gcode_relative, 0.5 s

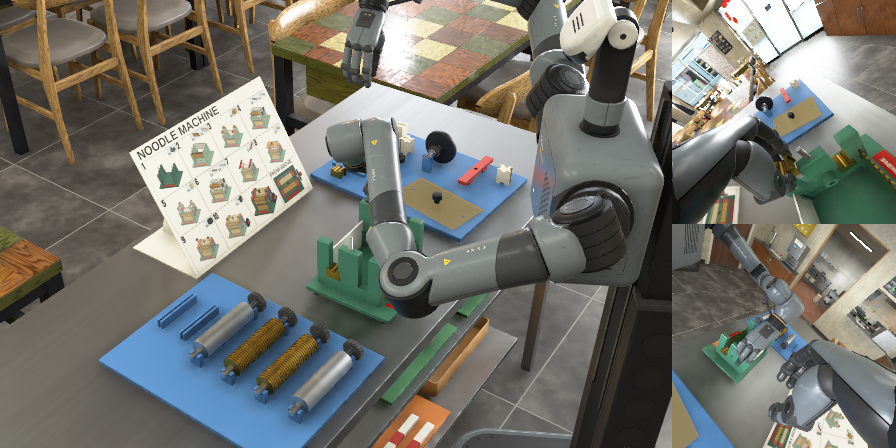R 469 -358 345, -1 0 -100, 33 94 0, 32, tips 16 23 124, 26 71 125, 6 71 125, -15 71 121. L 433 -173 149, 2 -2 -100, 44 90 -1, 19, tips 17 -30 123, 25 -65 124, 6 -67 124, -14 -61 121. Base. Camera 376 1322 1172, 8 -80 -59, -100 -10 0

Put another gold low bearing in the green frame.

T1 G91 G1 X0.0 Y0.0 Z0.0 A0.0 B0.0 C0.0 S32.3
T2 G91 G1 X-0.6 Y-0.2 Z-37.4 A0.0 B0.0 C0.0 S3.5
T2 M100 (ring) 0.1 1.7 -0.5
